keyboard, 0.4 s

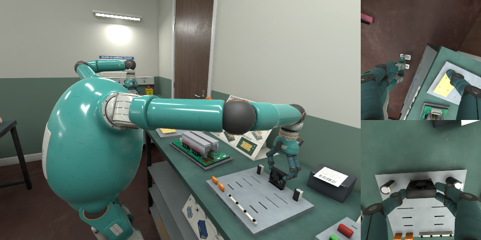R 399 401 607, -1 100 0, 39 0 -92, 55, tips 0 -36 145, 12 36 146, -12 36 146. L -327 262 1216, -1 100 -1, 73 1 68, 105, tips 0 62 145, 12 -61 147, -12 -61 147. Base. Camera 482, 1 31 95, 100 -2 0

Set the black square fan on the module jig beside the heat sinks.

R> a18 r57 w20 e3 x15 thumb 0 -3 1 index 0 2 1 middle 0 3 1
